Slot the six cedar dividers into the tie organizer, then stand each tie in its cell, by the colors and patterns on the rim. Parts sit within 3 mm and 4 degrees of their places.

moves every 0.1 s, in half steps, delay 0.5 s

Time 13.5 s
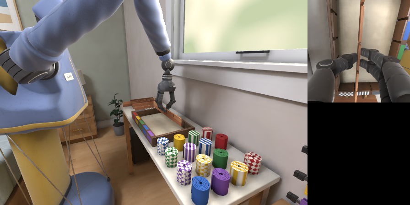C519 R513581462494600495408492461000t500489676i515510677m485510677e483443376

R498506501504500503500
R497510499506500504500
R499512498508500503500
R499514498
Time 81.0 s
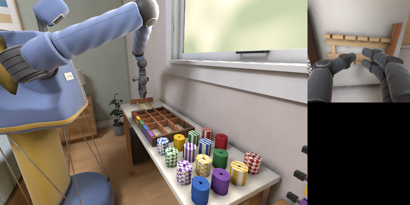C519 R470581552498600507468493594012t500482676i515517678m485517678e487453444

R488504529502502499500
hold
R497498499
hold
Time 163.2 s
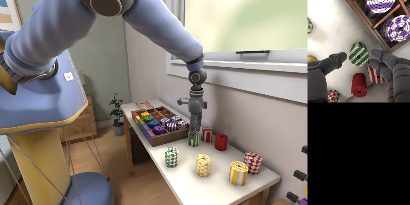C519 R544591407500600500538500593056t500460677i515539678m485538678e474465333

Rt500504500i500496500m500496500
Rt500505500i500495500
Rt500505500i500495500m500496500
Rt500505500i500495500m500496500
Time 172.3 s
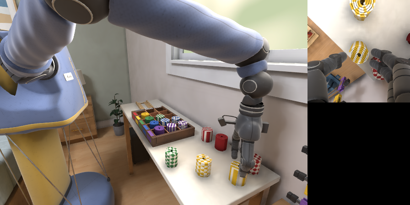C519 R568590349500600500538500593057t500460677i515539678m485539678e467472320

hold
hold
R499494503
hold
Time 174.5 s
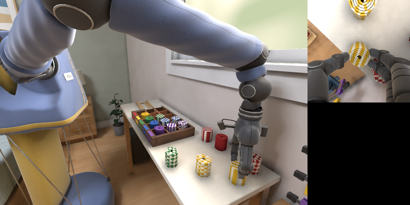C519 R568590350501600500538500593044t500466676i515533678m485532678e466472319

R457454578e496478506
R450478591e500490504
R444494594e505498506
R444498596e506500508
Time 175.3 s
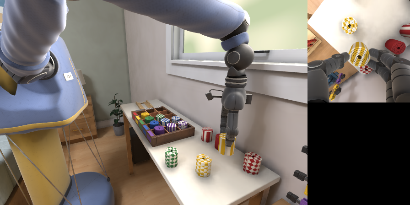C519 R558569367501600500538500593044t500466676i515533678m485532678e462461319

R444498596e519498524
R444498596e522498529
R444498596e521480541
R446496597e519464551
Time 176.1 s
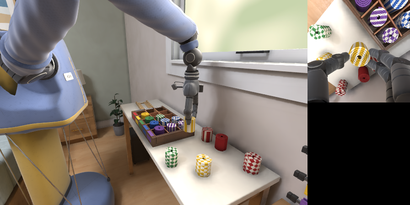C519 R533570412501600499538500592044t500466676i515533678m485532678e468456330

R445498595e528494560
R444496596e529498561
R444496596e528498564
R445498595e528498569
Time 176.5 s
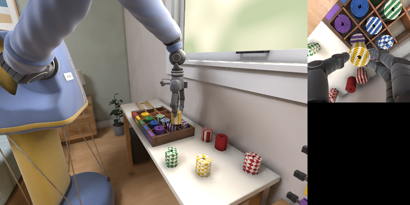C519 R522570430501600499538500592044t500466676i515533678m485532678e473451341

R446502593e527502571
R448508587e527506570
R459514568
R475524540500500500500
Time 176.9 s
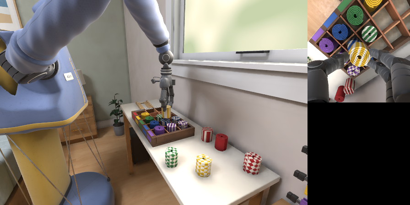C519 R510570452501600499538500592044t500466676i515533678m485532678e480449356

R489524517
hold
hold
hold
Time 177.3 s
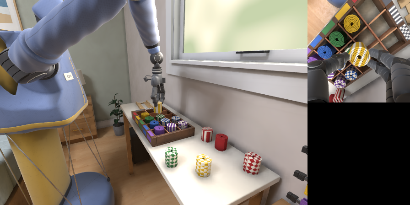C519 R499572473501600499538500592044t500466676i515533678m485532678e485449372

R499498503
hold
hold
R498500501
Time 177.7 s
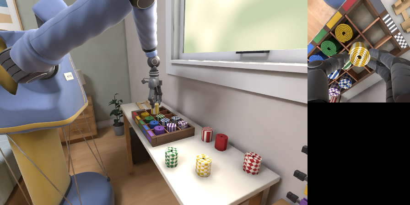C519 R497575475500600499538500592044t500466676i515533678m485532678e487451374

hold
hold
hold
R499522503
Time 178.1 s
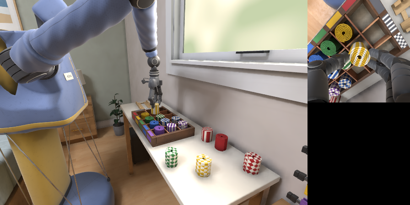C519 R498575475500600500538500593044t500466676i515533678m485532678e487451375

R500548504502500499500
R499554503e515538503
R498544501e511528503
R496530502500500500500e509522504
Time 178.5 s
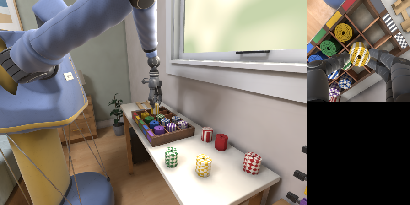C519 R498576475500600500538500592044t500466676i515533678m485532678e487451374

R496518502
R496506502
hold
R498500501
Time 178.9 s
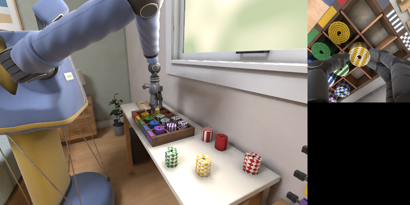C519 R498588475500600500538500592044t500466676i515533678m485532678e490458376

hold
Rt500509498i500492498m500493498
Rt500503500i500497500m500498500
Rt500499500i500501500m500501500
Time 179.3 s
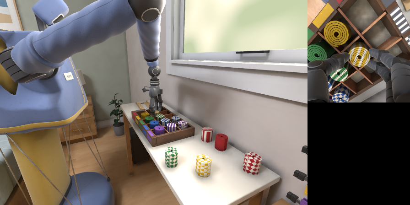C519 R498589475500600500538499592044t500466676i515533678m485532678e491460376

Rt500498500i500502500m500502500
Rt500497500i500504500m500504500
Rt500496500i500504500m500505500
Rt500496500i500504500
hold
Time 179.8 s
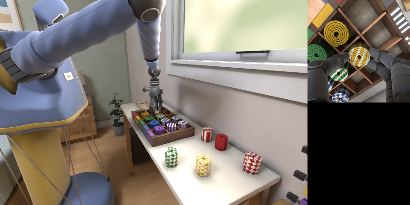C519 R498589475500600500538499592047t500464677i515534678m485534678e491460376

Ri500502500
Rm500501500
R496494502
R496480502
R498464496
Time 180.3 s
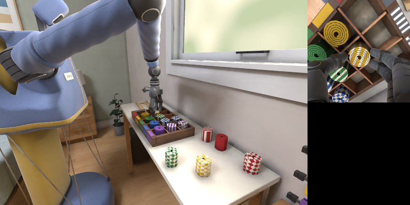C519 R498590475500600500538500592056t500460677i515538678m485538678e491460376

R502454474
R507452447
R511468420e468484420
R512488404e465494410
R513496399e463506406
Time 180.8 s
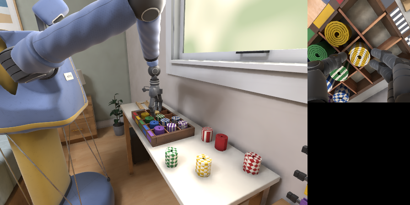C519 R498587475500600500538500592057t500460677i515539678m485539678e490458375

R513498399e462510407
R513498399e458512409
R512498400e457514412
R511496398e452512415
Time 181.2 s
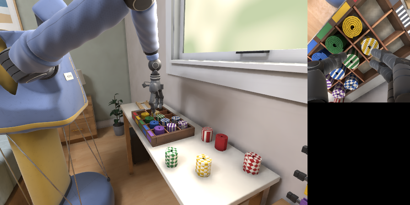C519 R500579461501600501538499593057t500460677i515539678m485539678e483454358

R512496397e449514418
R513498399e449518423
R513498399e447520424
R513498399e447522426
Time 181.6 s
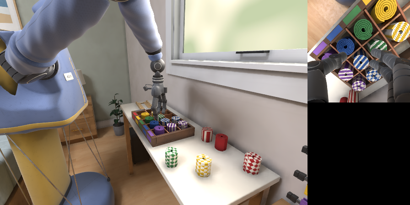C519 R503579435500600501538499593057t500460677i515539678m485539678e473456337

R513498399e445522432
R513496399e446524438
R512496400e445524441
R512500404e448522446
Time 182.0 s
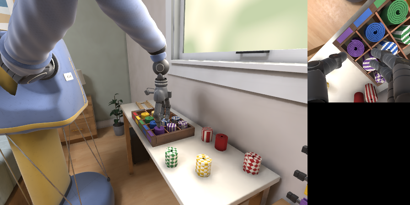C519 R506579415500600501538499593057t500460677i515539678m485539678e461459319

R512504413e458524457
R509508439e474524471
R504514464e488518486
R502510486e495508494
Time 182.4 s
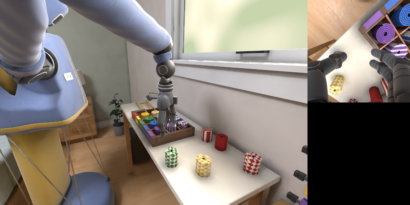C519 R510579391500600501538499593057t500460677i515539678m485539678e448464304

hold
hold
hold
hold
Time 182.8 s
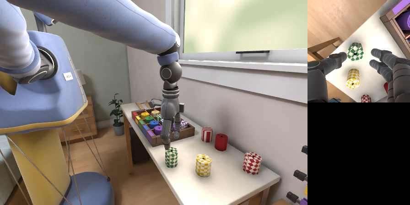C519 R512582374500600501538499593057t500460677i515539678m485539678e441468297

hold
R496496502
hold
hold
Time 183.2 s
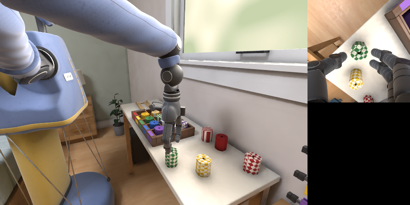C519 R512582373500600500538500592057t500460677i515539678m485539678e441468297

hold
R498512501
R498528501
R498532501
R498528501
R498520501
R498510501
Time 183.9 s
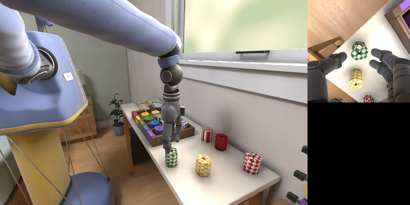C519 R512584373500600500538500592057t500460677i515539678m485539678e441468297

hold
hold
hold
Rt500505500i500495500m500495500
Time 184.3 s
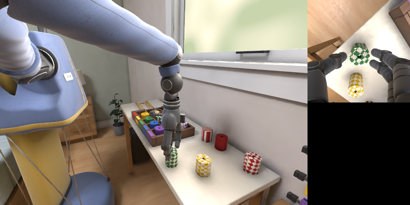C519 R512591373500600500538500592057t500460677i515539678m485539678e443472297

hold
Rt500505500i500495500
Rt500505500i500495500m500495500
Rt500501500i500495500
Rt500503499i500498499m500499499
Rt500507498i500495499m500496499
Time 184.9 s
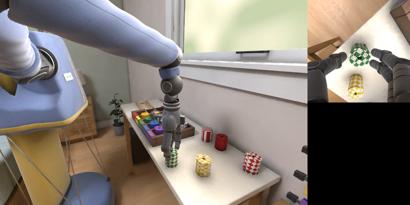C519 R512591373500600500538500592053t500462677i515537678m485537678e443472297

Rt500513497i500493498m500493499
R496488502t500513497i500491498m500492499
R496470502i500490498m500491498
R499444503t500512497m500490498e491480500
R499418503e487468502
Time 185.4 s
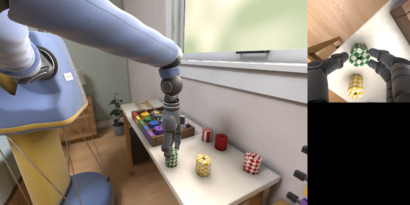C519 R512591373500600500538500592046t500465676i515533678m485534678e443472297

R500414522e496462509
R503428555e519460528
R506452582e545466549
R509478601e560474561
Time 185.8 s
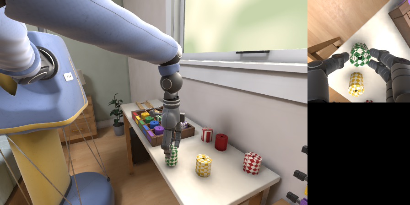C519 R512585373501600500538500592045t500466676i515533678m485533678e441470297

R508494608e563476567
R507498606e561482567
R507496606e558484569
R505498607e557488572
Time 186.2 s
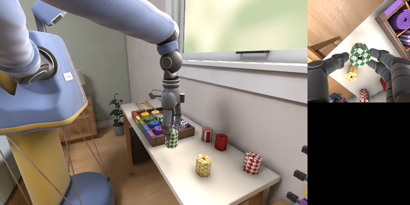C519 R513570383501600500538500592045t500466676i515533678m485533678e445460303

R507496606e556490575
R507496606e553490576
R507496606
R507496606
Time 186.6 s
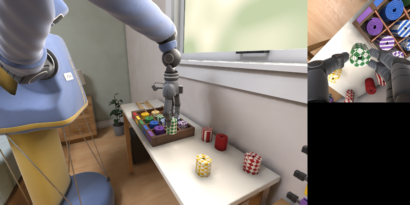C519 R516570410500600499538500592045t500466676i515533678m485533678e459455320

R510498607e546500582
R508498608e543496588
R506500605e539502586
R505506598e537510582
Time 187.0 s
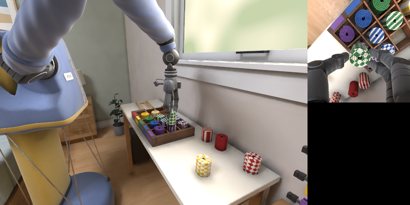C519 R518570430500600499538500592045t500466676i515533678m485533678e472451338

R505516576e530516563
R502524544
R499522516
R500508504
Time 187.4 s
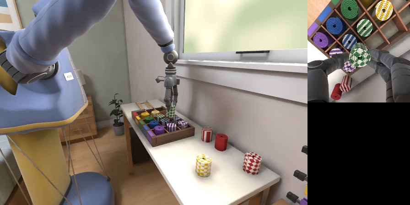C519 R520570454500600500538500592045t500466676i515533678m485533678e481450359

R498500501
R496498502
hold
hold
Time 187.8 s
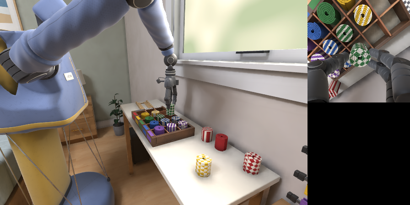C519 R521575465500600500538500592045t500466676i515533678m485533678e486453368

hold
hold
R497496499
hold
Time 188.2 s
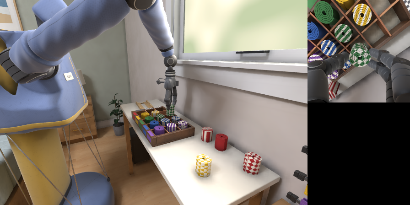C519 R521575465500600500538500592045t500466676i515533678m485533678e486453368

R498498501
hold
R499502503
R497524504
R497548504
R499552503e514534506
